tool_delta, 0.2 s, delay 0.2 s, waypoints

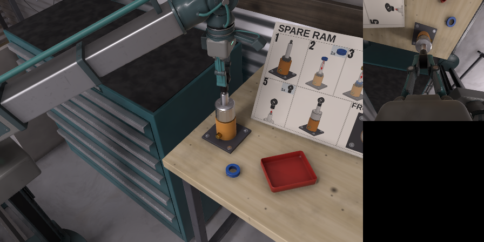R 39 543 694, 0 100 0, -41 0 -91, 16. Base. Camera 1646, -9 70 71, 99 13 0

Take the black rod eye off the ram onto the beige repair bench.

R500500484500500500485 B499500500
